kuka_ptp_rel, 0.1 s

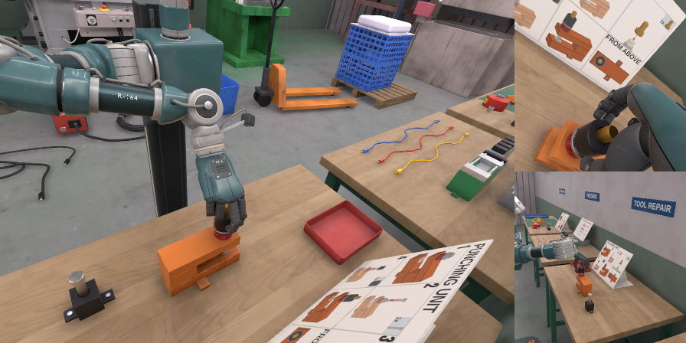R joints 112 45 -109 125 62 -75 87, 497 -86 155, 0 -2 -100, 100 -3 0, 49, tips 15 15 124, 23 79 125, 6 79 125, -10 40 66, -22 39 59. Torso joints 644. Base. Camera 832 -311 593, -60 52 -61, 57 81 14

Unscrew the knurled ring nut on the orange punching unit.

PTP_REL {A1 0.27, A2 -4.04, A3 -0.35, A4 -2.63, A5 3.68, A6 -5.95, A7 10.47}
GRIP(49.2)
